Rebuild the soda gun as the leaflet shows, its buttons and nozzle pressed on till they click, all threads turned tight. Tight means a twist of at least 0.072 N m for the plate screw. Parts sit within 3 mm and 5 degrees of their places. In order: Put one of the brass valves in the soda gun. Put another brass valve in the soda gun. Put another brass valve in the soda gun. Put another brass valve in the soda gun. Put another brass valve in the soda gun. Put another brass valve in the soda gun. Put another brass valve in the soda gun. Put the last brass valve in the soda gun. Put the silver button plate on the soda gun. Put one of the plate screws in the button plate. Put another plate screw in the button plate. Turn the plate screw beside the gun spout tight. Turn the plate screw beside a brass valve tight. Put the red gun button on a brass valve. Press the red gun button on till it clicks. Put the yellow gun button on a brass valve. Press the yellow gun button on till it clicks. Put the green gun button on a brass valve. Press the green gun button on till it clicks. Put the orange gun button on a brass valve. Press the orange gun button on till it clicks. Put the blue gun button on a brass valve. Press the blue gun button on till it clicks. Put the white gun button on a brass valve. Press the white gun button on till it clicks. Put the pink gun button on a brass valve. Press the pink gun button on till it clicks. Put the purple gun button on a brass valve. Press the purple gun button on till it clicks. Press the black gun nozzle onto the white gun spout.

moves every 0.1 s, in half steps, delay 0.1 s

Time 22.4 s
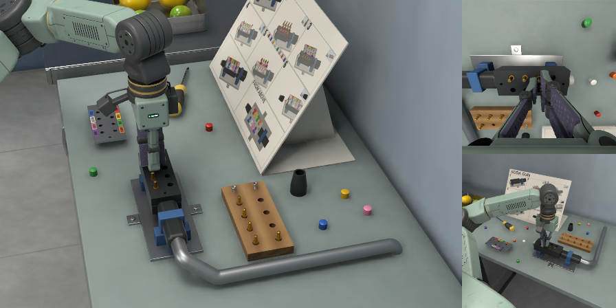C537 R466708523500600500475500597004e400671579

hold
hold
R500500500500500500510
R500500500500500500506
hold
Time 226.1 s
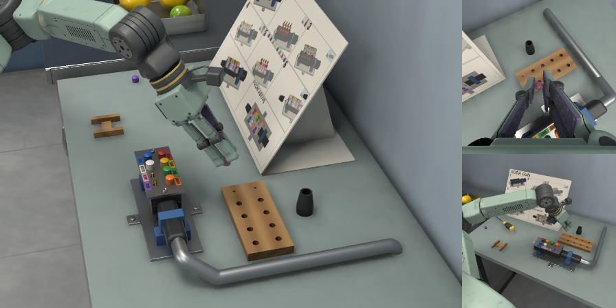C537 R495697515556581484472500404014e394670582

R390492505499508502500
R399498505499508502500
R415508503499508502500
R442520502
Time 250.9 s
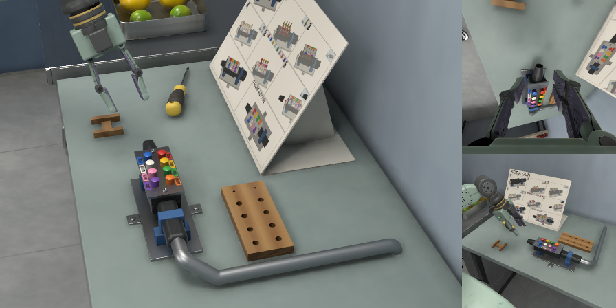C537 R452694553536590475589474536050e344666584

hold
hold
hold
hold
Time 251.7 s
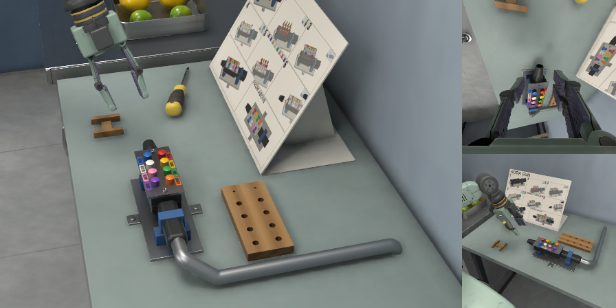C537 R452693553535591476590475537050e345664583

done
